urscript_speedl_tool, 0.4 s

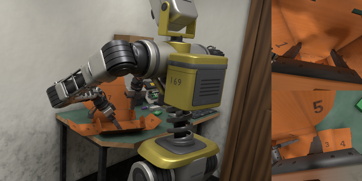R 10 366 1231, -11 97 24, 91 0 41, 0. L -70 438 1136, 53 81 23, -40 0 92, 99. Base. Camera 1257, 2 21 98, 100 -8 0

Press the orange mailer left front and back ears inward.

speedl(in_tool([-0.064, 0.001, 0.015, 0.01, 0.02, 0.00]), a=5) # right
rq_move(255) # right
speedl(in_tool([-0.003, -0.001, -0.007, -0.01, 0.01, 0.00]), a=5) # left
rq_move(31) # left
set_base([0.000, 0.000, 0.000])
